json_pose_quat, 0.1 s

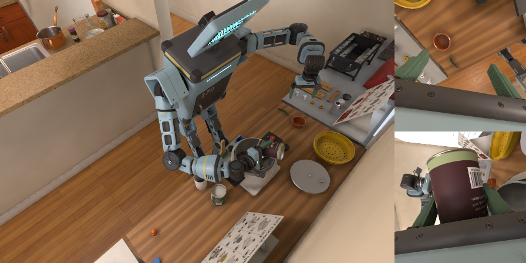R 515 -31 253, 16 99 -2, 31 -7 -95, 75. L 441 319 311, 0 0 -100, -71 -71 0, 107. Base. Camera 782 -664 1209, -49 37 -79, 67 74 -7
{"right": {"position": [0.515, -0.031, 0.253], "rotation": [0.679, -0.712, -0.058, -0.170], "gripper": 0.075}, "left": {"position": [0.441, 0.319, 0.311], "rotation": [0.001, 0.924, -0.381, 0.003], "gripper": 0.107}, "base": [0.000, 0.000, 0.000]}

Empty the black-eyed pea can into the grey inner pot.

{"right": {"position": [0.504, -0.035, 0.266], "rotation": [0.691, -0.683, -0.097, -0.217], "gripper": 0.069}}
